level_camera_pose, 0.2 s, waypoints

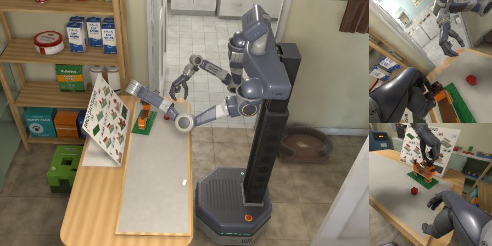R 28 1331 1672, 11 87 -48, -98 0 -22, 42, tips 15 18 124, 24 75 125, 6 75 125, -10 40 66, -22 39 59. L -160 1272 1554, 2 99 12, -15 12 -98, 0, tips 17 -37 106, 19 -53 108, 7 -44 74, -10 -40 66, -21 -39 60. Base. Camera 2253, 3 67 74, 100 -4 0
R507833668511587452402500478042t500500500i500500500m500500500r500500500l500500500 L460818639502599512485512402000t500500500i500500500m500500500r500500500l500500500 B500500500

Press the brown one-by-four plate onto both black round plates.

R507833668511587453403500477042l500500499 L460821638502599511485511402000t500499499i500503498l500500498
